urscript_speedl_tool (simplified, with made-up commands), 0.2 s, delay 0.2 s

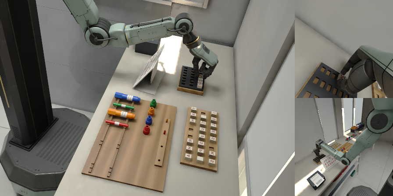R 326 751 1017, 0 100 1, 97 0 -24, 5, tips 20 39 148, 21 73 150, 8 54 76, -14 52 67. Base. Camera 805, 8 67 74, 99 -11 0

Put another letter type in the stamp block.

speedl(in_tool([0.000, 0.000, 0.005, 0.00, 0.00, 0.00]), a=5)
rq_move(255)
set_thumb([-0.006, -0.033, 0.009])
set_index([-0.007, 0.029, 0.008])
set_middle([0.000, 0.000, 0.000])
set_ring([0.000, 0.000, 0.000])
set_base([0.000, 0.000, 0.00])
